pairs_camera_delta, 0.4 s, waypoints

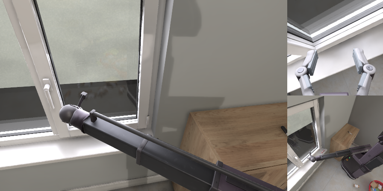R -312 93 924, -7 10 99, 95 30 4, 52. Camera 960, 5 -79 -61

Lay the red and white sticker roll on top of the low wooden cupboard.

position x=+89 y=+12 z=+36 rotation rx=-12.5 ry=+8.8 rz=+15.0 grip=+10
